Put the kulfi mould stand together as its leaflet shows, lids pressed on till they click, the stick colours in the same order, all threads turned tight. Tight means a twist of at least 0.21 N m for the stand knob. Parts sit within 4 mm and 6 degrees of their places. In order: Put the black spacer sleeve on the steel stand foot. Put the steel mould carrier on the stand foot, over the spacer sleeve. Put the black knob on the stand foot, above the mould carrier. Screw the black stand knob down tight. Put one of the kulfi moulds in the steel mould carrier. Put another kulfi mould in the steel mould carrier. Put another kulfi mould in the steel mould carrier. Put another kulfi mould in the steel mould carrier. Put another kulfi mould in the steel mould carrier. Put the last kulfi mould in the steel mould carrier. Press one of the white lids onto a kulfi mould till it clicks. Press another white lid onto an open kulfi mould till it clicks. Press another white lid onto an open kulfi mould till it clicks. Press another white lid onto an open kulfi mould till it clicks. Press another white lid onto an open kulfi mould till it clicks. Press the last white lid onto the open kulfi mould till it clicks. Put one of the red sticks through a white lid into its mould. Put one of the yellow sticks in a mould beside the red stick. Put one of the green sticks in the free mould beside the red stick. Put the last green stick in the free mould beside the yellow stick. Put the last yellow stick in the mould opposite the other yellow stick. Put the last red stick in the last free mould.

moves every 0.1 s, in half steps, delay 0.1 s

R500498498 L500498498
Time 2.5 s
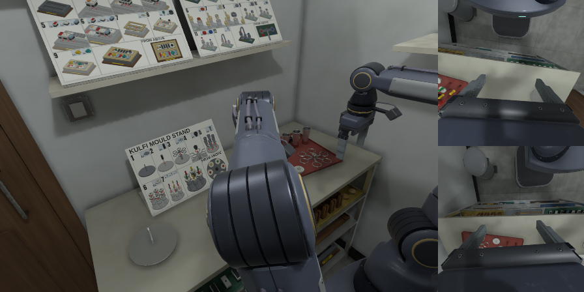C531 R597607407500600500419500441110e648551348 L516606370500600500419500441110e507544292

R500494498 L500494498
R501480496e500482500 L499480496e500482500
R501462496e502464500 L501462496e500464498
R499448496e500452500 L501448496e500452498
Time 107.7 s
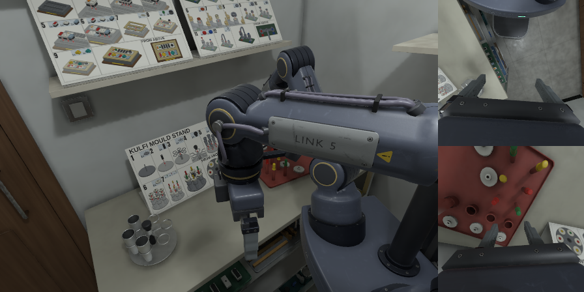C531 R542649500495600503438499421057e556541435 L504590325500600500510500401110e567528278

R611502584
R613502586497500497500
R611502584497500497500
R601502578497500497500
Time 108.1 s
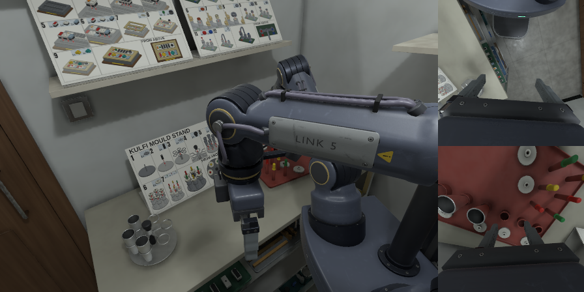C531 R565650517498600501438500421057e559551447 L504590325500600500510500401110e567528277

R578500557499500496500
R554500536
R525498517
hold
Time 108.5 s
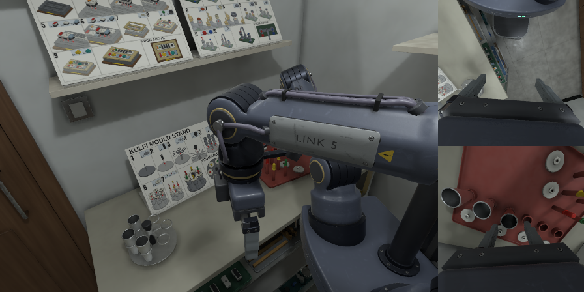C531 R579650529500600500438500421057e564561457 L504590325500600500510500401110e567528277

hold
R501498498
R501502498
R501518498
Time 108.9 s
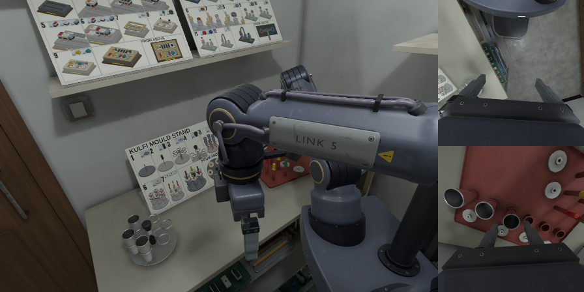C531 R580650529500600500438500421057e564562458 L504590325500600500510500401110e567528277

R500536498
R500544498500498500500
R501540498500496500500
R501524498500496500500
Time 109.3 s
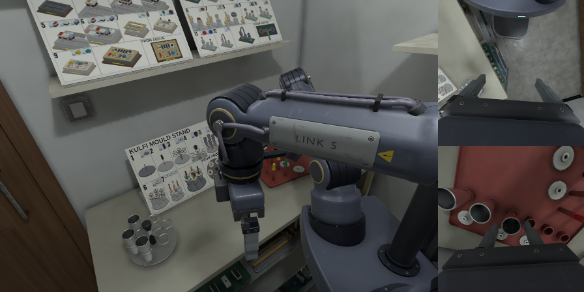C531 R579658529500600500439500421057e564564460 L504590325500600500510500401110e567528277

R501512498500498500460
R502502500500502500460
R502500500500506500460
hold
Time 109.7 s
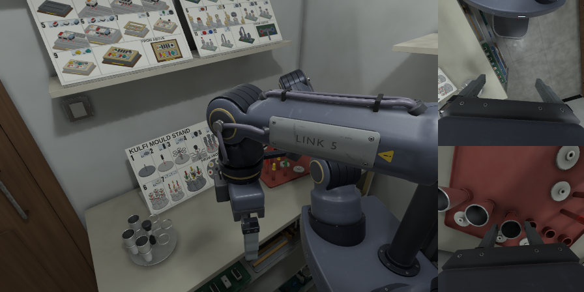C531 R579660529500600500439500421056e564566461 L504590325500600500510500401110e567528277

R501498498500502500460
R501498498500500500490
R501494498500500500490
R501478498500500500490
R501456496
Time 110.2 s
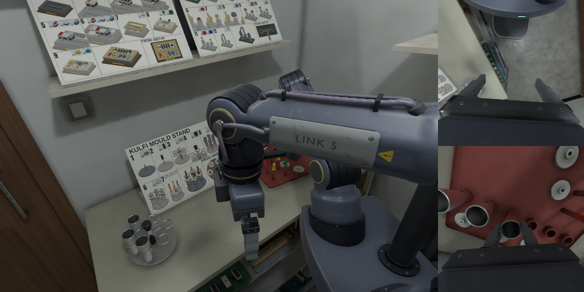C531 R579660529500600500438500422043e564566461 L504590325500600500510500401110e567528277

R496420491
R485394479
R458396453500498500500
R433420426500496500500
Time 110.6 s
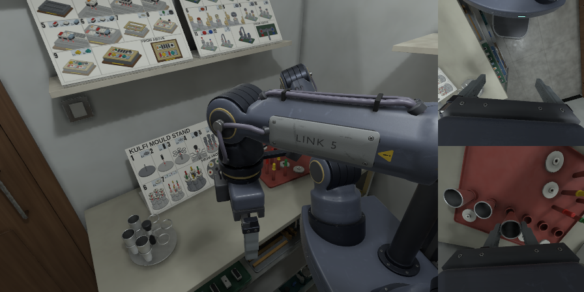C531 R578646527500600500438500422043e564558456 L504590325500600500510500401110e567528277

R414450408
R408470401498498500500
R406484399498496500500
R405490396
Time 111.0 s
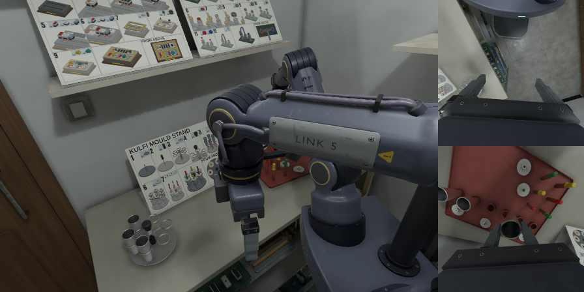C531 R562634511500600500439501420043e561543439 L504590325500600500510500401110e567528277

R405494396500496500500
R405496396
R405496397498496500500
R405496397498496500500
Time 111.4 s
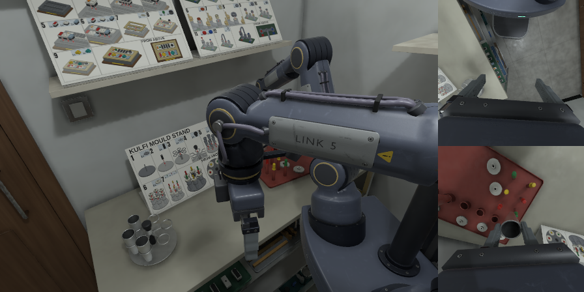C531 R542633490501600501441501419043e565534426 L504590325500600500510500401110e567528278

R405496397
R407496397500496502500
R407496397
R405496396498496500500
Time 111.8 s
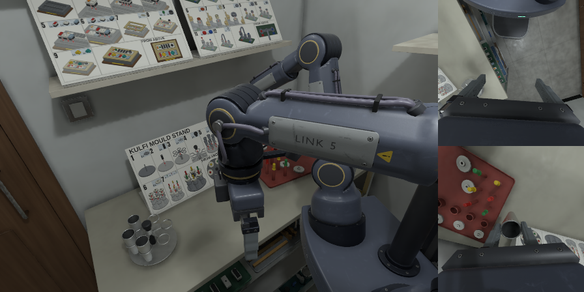C531 R522633469501600501444501417043e568531421 L504590325500600500510500401110e567528278

R408496399498496500500
R405496397
R407496397500498502500
R405496397500496500500
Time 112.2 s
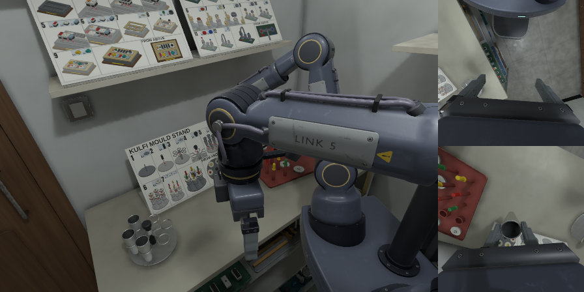C531 R503632448500600500446501416043e563532421 L504590325500600500510500401110e567528278

R405496397
R407496397498496500500
R405496396499496502500
R407496397500496502500
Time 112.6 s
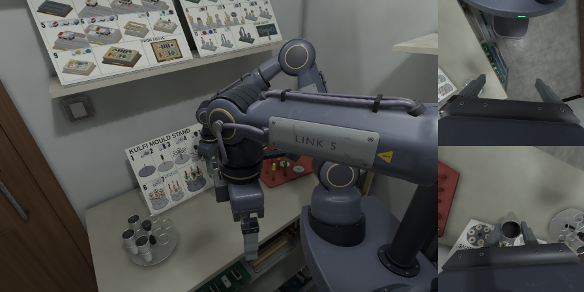C531 R483632427501600500448501415043e551535420 L504590325500600500510500401110e567528278

R405498397
R407498397500496500500
R405496396
R405496397499496502500
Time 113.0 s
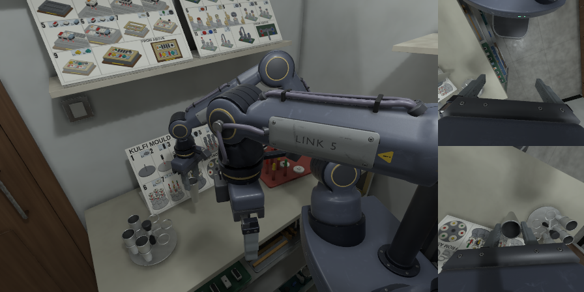C531 R463632407501600501450501414043e534540413 L504590325500600500510500401110e567528277

R408496401
R416498409500496502500
R435498429
R458498453
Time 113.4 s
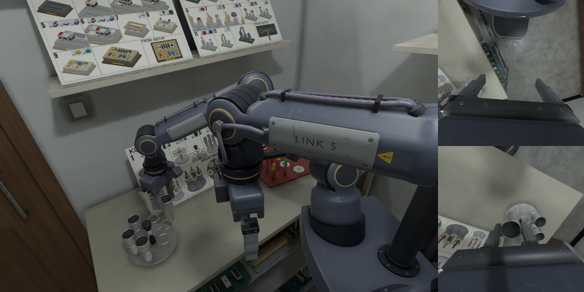C531 R444631387500600500452500412043e518550402 L504590325500600500510500401110e567528277

R482496478
hold
hold
R502498501
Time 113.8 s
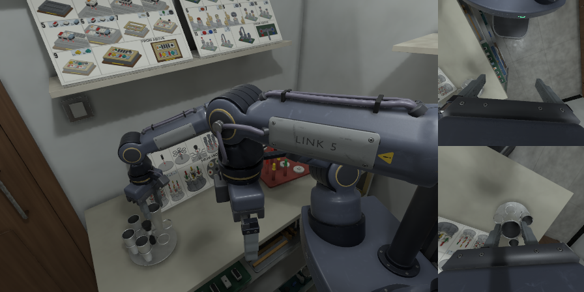C531 R438631380500600500452500412043e513554397 L504590325500600500510500401110e567528277

R500502502
R502516500
R502534500
R502558501
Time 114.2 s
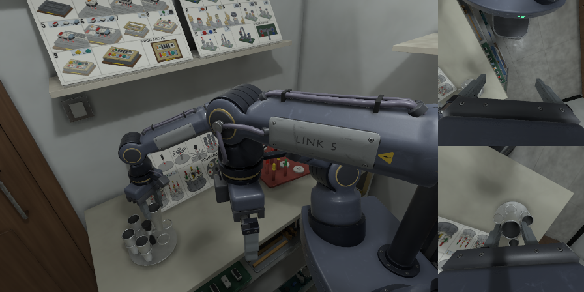C531 R438632380500600500452500412043e513555397 L504590325500600500510500401110e567528277

R502578501
R502586500
R502580500
R502564500
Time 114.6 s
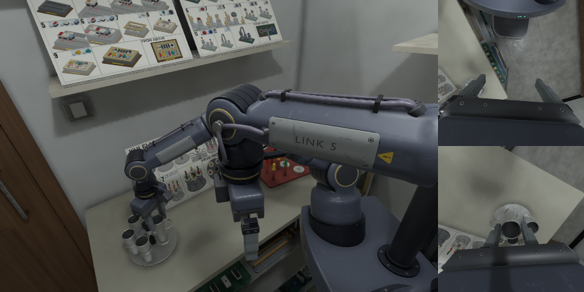C531 R438647380500600500452501412043e509559397 L504590325500600500510500401110e567528277

R504542499
R502526500
R502520500
R502510500
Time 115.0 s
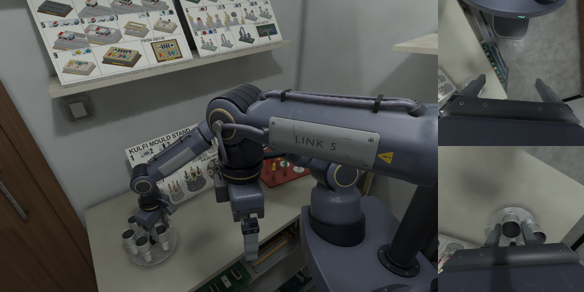C531 R438658380500600500452500412043e507563397 L504590325500600500510500401110e567528277

R502502500500500500511
hold
R502498500
hold
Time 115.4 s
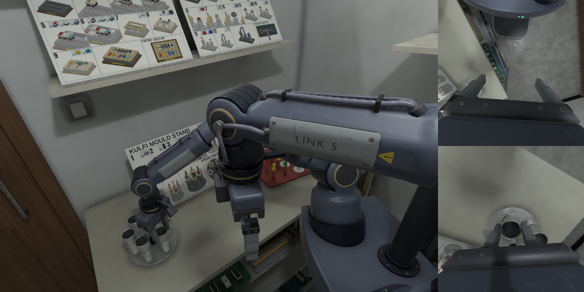C531 R438659380500600501452500412044e506564397 L504590325500600500510500401110e567528277

hold
hold
R504494499
R504480499
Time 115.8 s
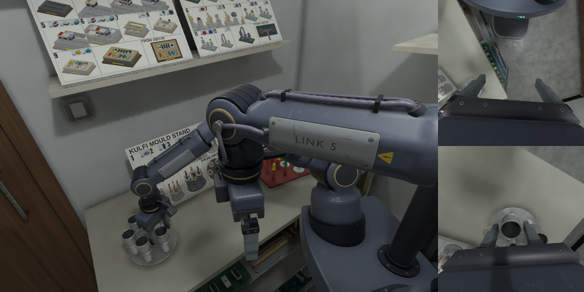C531 R438659380500600500452500412054e506564397 L504590325500600500510500401110e567528277

R505460503500500500503
R519434518
R540422538
R569438565
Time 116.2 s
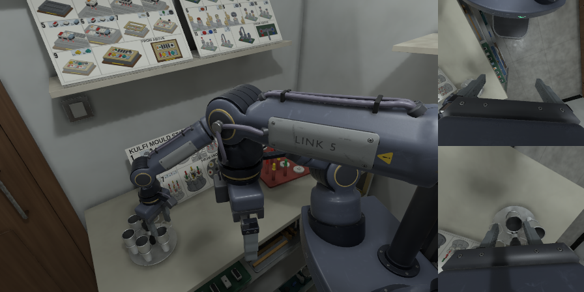C531 R440650383500600500452500412054e509560398 L504590325500600500510500401110e567528277

R589468586500500500503
R600492597
R602500597500500502500
R601502595
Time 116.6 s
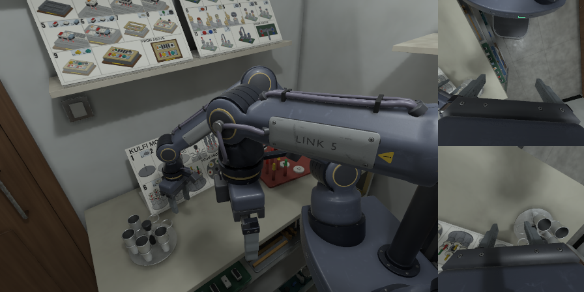C531 R458644400499600500453500412057e523547408 L504590325500600500510500401110e567528277

R599502595
R599504595
R599504593
R599502595
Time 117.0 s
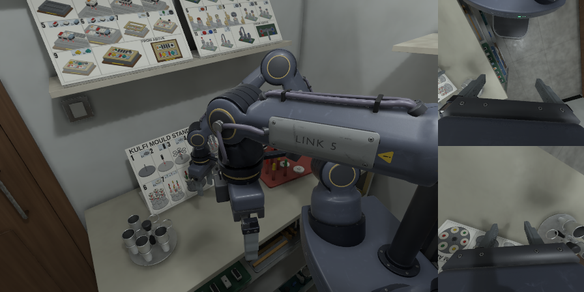C531 R478645420498600500453500412057e539539417 L504590325500600500510500401110e567528277

R599502595
R602502597502500500500
R601504595
R597502594500500502500
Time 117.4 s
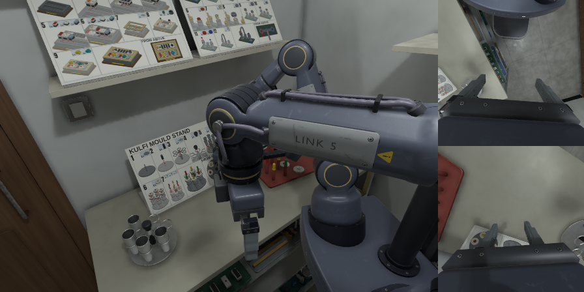C531 R498646439498600501453500412057e554535422 L504590325500600500510500401110e567528277

R599504595
R599502595
R601502595502500500500
R597502594
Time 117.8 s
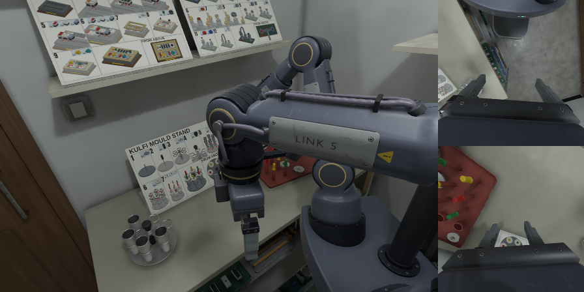C531 R518647459497600500453499412057e563533424 L504590325500600500510500401110e567528278

R599504593
R599504595
R602502597
R599502593502500501500
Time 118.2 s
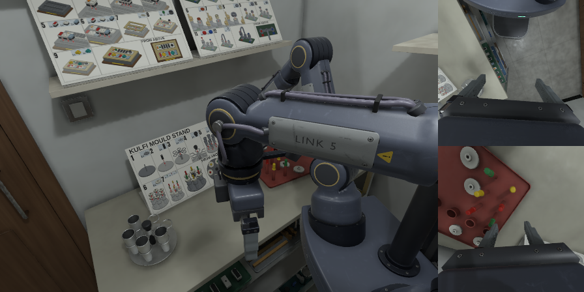C531 R538648479497600501452500412057e564534427 L504590325500600500510500401110e567528278

R601504595
R599504595
R600502597
R599502593
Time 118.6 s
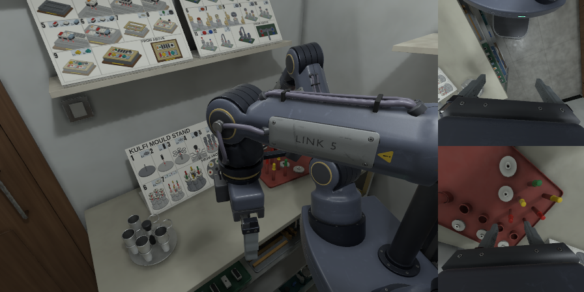C531 R558649499497600501452500412057e563540435 L504590325500600500510500401110e567528277

R603504594502500501500
R599504593
R599502593
R596502592
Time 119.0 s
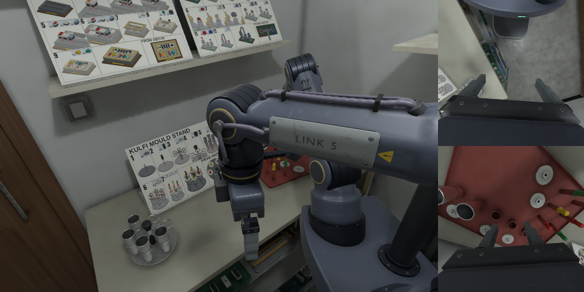C531 R578650519496600502452500412057e565550449 L504590325500600500510500401110e567528277

R588504584
R569504564
R545502543502500501500
R521498520
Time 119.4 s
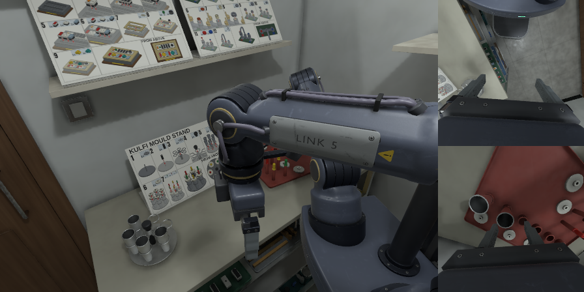C531 R594651534496600502452499412057e573565461 L504590325500600500510500401110e567528277

hold
hold
hold
hold
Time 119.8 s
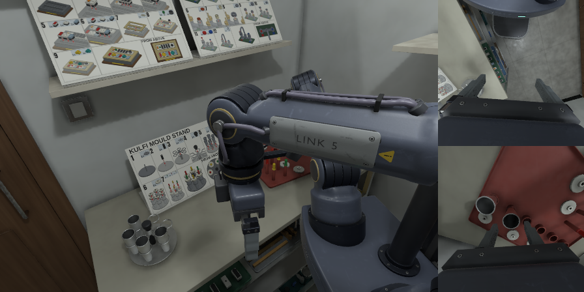C531 R595651536495600503452500412057e576568463 L504590325500600500510500401110e567528277

R500498498
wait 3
R500518498
R500538498500498500500
R500546498500496500500
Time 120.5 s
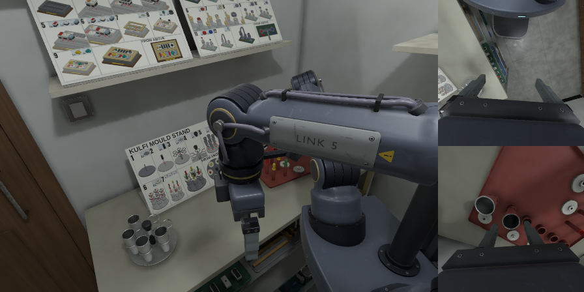C531 R595653536495600503452500412057e575568463 L504590325500600500510500401110e567528277

R501538498500494500500
R501524498
R501512498500498500460
R501502498500502500460
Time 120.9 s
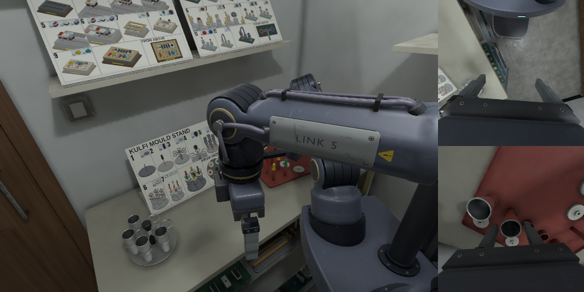C531 R595660536495600502455500411057e576572465 L504590325500600500510500401110e567528277

R501498498500506500460
hold
hold
R502498500500500500460
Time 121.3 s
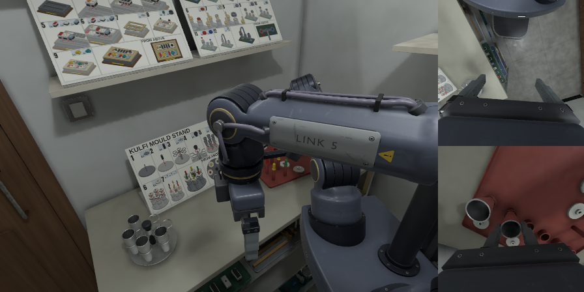C531 R595660536495600502453500412043e575572465 L504590325500600500510500401110e567528277

R502496500500500500490
R501480498500500500490
R499458496500500500490
R494420491
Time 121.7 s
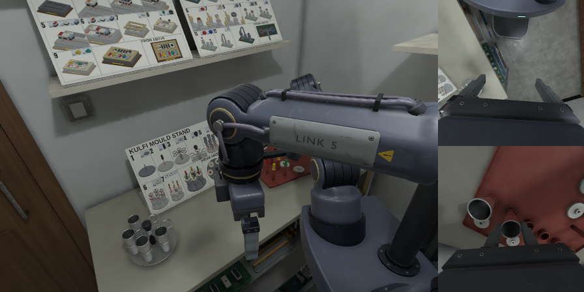C531 R595658536496600502453500412042e576572465 L504590325500600500510500401110e567528277

R482396484
R454398462
R424422440500500500500
R403446423
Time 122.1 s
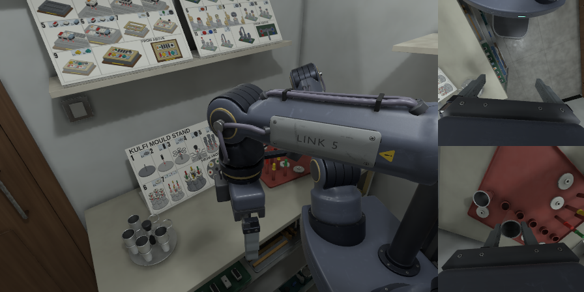C531 R588640531495600502453500412042e573561458 L504590325500600500510500401110e567528277

R395466416
R393482415
R390490413
R392494413
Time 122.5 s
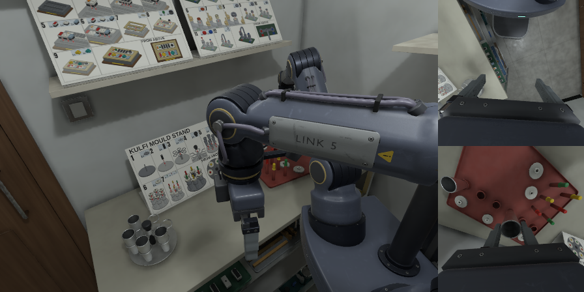C531 R567633514496600503453500412042e565545443 L504590325500600500510500401110e567528277

R392494413
R390494413
R393496415
R391496415
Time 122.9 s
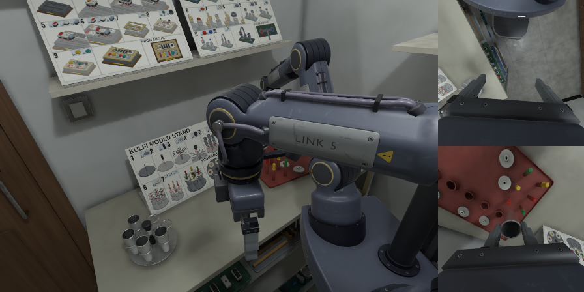C531 R545633497496600503453500412042e565536430 L504590325500600500510500401110e567528277

R390496413
R392496413
R392496413
R390496413
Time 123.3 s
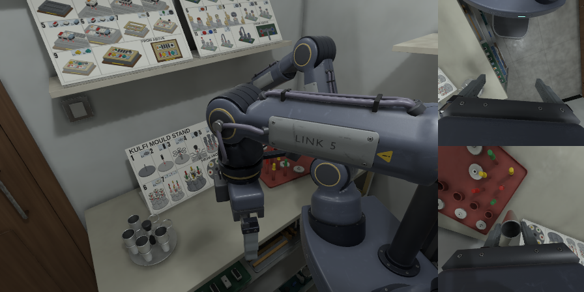C531 R522632480496600503453500412042e566533425 L504590325500600500510500401110e567528278

R393496415
R395496414
R392496413
R395496414
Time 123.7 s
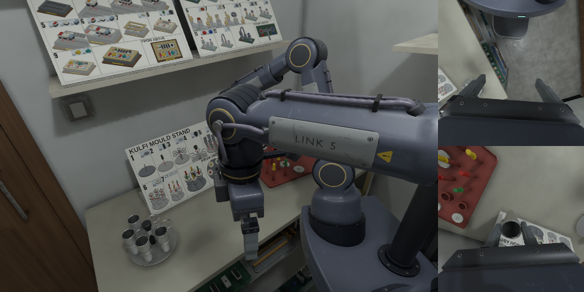C531 R500632462496600503453500412042e561534424 L504590325500600500510500401110e567528278

R392496413
R393496415e436522501
R390496413
R391496415
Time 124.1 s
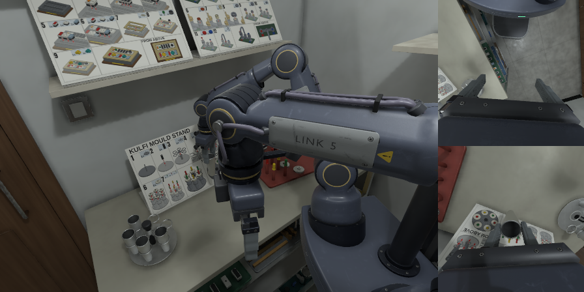C531 R477632445496600502453500412042e549537424 L504590325500600500510500401110e567528277

R393496415
R395496414
R392496413
R392496413
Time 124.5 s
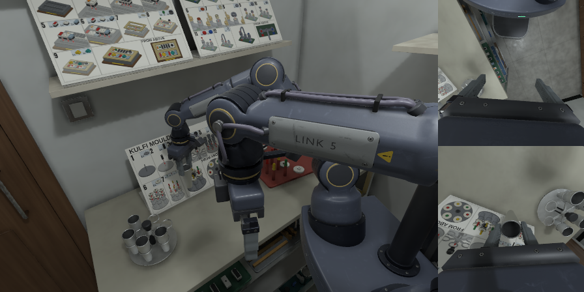C531 R455631428496600502453500412042e533544420 L504590325500600500510500401110e567528277

R393496415
R395496416
R403496423
R428496441
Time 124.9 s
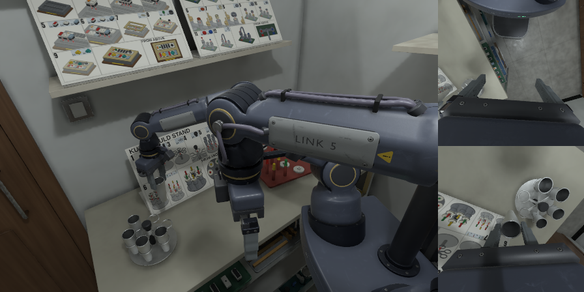C531 R433631411496600502453500412042e514557410 L504590325500600500510500401110e567528277

R454498462
R479496482
hold
hold
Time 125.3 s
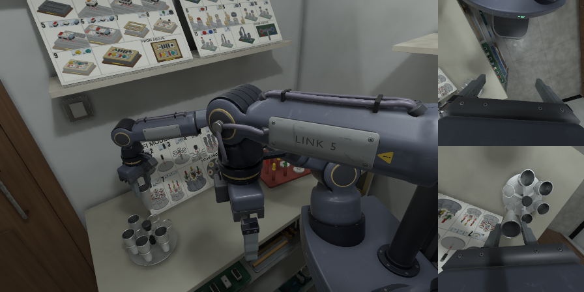C531 R424631403496600502453500412042e505567403 L504590325500600500510500401110e567528277

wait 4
R504498499
hold
R504498499
hold
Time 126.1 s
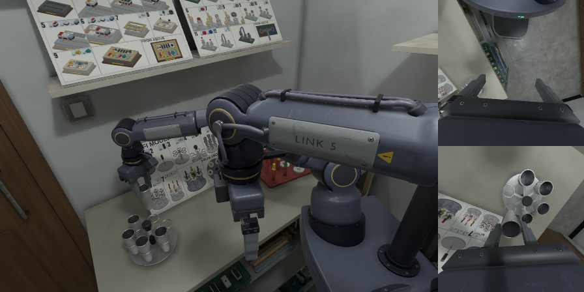C531 R424631404496600502453500412042e505567403 L504590325500600500510500401110e567528277

hold
R504514499
R504534499
R502560500
R502578500
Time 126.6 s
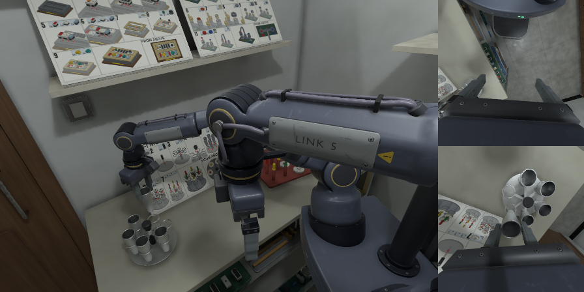C531 R424635404496600502453500412042e505567403 L504590325500600500510500401110e567528277

R502588500
R502582500
R502562500
R504544499
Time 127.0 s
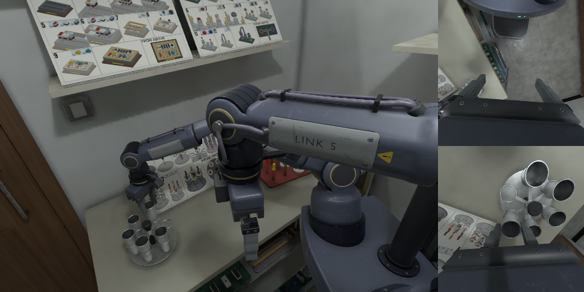C531 R424653404496600502453500412042e503572404 L504590325500600500510500401110e567528277

R503528497
R502520500
R504510499
R504504499500500500512
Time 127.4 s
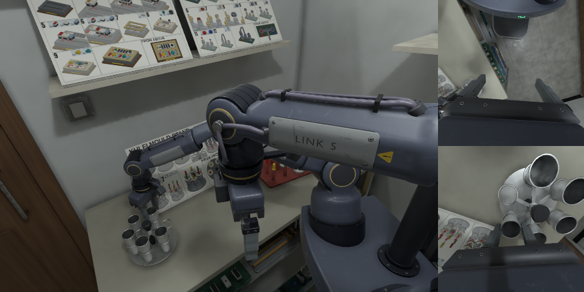C531 R424659404496600502453500412042e501575404 L504590325500600500510500401110e567528277

R503498497
hold
hold
hold
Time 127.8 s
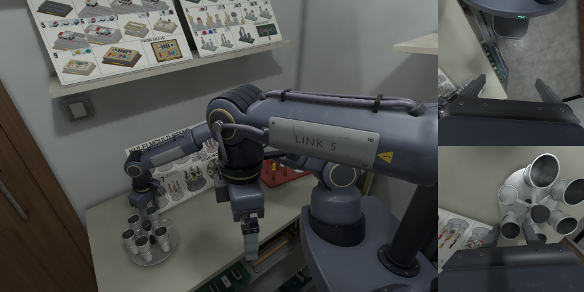C531 R424659404496600502453500412054e501575404 L504590325500600500510500401110e567528277

hold
R502494500
R502478500
R507456502
R529438520
